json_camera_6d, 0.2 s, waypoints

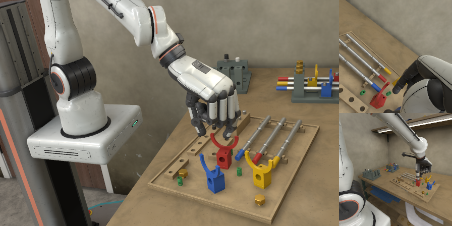R 109 42 879, 11 91 39, 89 9 -45, 24, tips 22 34 177, 22 98 178, 9 62 106, -14 57 94, -30 56 84. Base. Camera 541, -13 -90 -42
{"arm": {"position": [0.109, 0.042, 0.879], "rotation": [0.448, -0.395, 0.802, 0.888, 0.091, -0.451], "gripper": 0.024, "thumb": [0.022, 0.034, 0.177], "index": [0.022, 0.098, 0.178], "middle": [0.009, 0.062, 0.106], "ring": [-0.014, 0.057, 0.094], "little": [-0.030, 0.056, 0.084]}, "base": [0.000, 0.000, 0.000]}

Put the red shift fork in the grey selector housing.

{"arm": {"position": [0.122, 0.046, 0.875], "rotation": [0.456, -0.425, 0.782, 0.881, 0.090, -0.465], "gripper": 0.025, "thumb": [0.021, 0.034, 0.177], "index": [0.022, 0.098, 0.178], "middle": [0.009, 0.062, 0.106], "ring": [-0.014, 0.057, 0.094], "little": [-0.030, 0.055, 0.085]}, "base": [0.000, 0.000, 0.000]}
